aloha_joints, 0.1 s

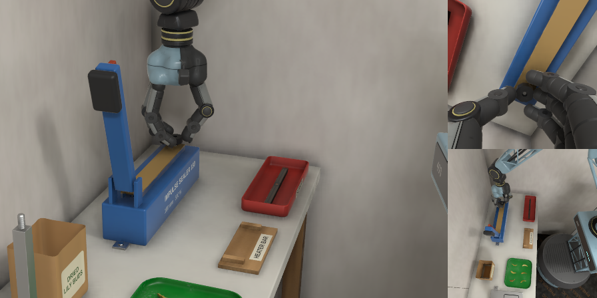R joints 25 33 -2 106 2 42 -42, 632 -289 931, -1 1 -100, 97 23 -1, 24, tips 0 -21 175, 30 13 176, 0 26 179, -30 14 176. Torso joints 490. Base. Camera 431 1016 1428, 8 -92 -37, -99 -10 3
[0.437, 0.575, -0.042, 1.847, 0.037, 0.729, -0.736, 0.16, 0.000, -0.021, 0.175, 0.030, 0.013, 0.176, 0.000, 0.026, 0.179, -0.030, 0.014, 0.176, 0.490, 0.000, 0.000, 0.000]

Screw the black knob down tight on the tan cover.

[0.344, 0.578, -0.156, 1.851, 0.126, 0.724, -0.363, 0.06, 0.000, -0.010, 0.171, 0.030, 0.012, 0.176, 0.000, 0.013, 0.175, -0.030, 0.013, 0.176, 0.490, 0.000, 0.000, 0.000]
